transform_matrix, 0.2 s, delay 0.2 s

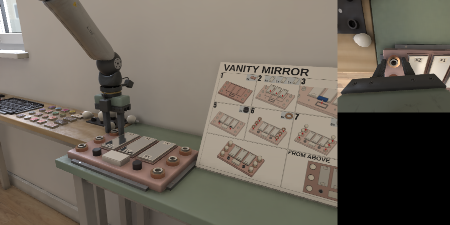R 408 406 757, 0 0 -100, 83 -56 0, 44. Base. Camera 489 -390 1061, 12 95 -30, 99 -13 -1
matrix: 0.559 0.829 0.001 0.408 0.829 -0.559 -0.001 0.406 0.000 0.001 -1.000 0.757; gripper: 0.044
base: 0.000 0.000 0.000

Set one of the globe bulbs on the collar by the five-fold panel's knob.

matrix: 0.559 0.829 0.001 0.407 0.829 -0.559 -0.001 0.408 -0.001 0.002 -1.000 0.781
